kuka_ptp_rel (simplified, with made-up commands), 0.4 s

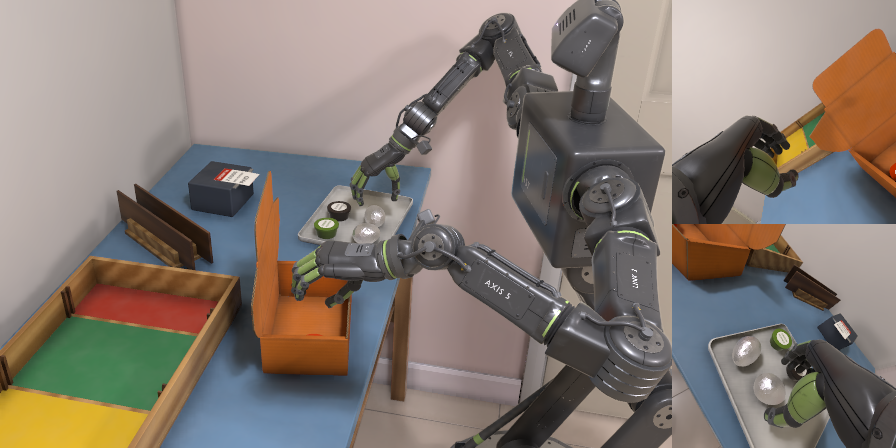R joints 17 104 -47 131 46 -31 54, 352 -375 82, 0 0 -100, 99 12 0, 70, tips 15 4 124, 21 89 125, 4 89 125, -12 90 122, -27 91 109. L joints 61 73 -49 118 58 -46 34, 534 273 280, 45 -15 -88, -84 27 -47, 32, tips 15 -23 124, 21 -71 125, 4 -71 125, -12 -71 122, -27 -73 109. Torso joints 477. Base. Camera 581 1248 996, -7 -85 -52, -100 8 -1

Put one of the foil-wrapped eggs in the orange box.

R: PTP_REL {A1 0.10, A2 -0.11, A3 -0.65, A4 0.03, A5 -0.97, A6 0.19, A7 0.63}
R: GRIP(64.5)
R: SET_thumb({thumb_x 0.0, thumb_y 3.4, thumb_z 0.0})
R: SET_index({index_x 0.0, index_y -4.0, index_z 0.0})
R: SET_middle({middle_x 0.0, middle_y -4.7, middle_z 0.0})
R: SET_ring({ring_x 0.0, ring_y -4.2, ring_z 0.0})
R: SET_little({little_x -0.1, little_y -3.0, little_z 0.8})
L: GRIP(33.0)
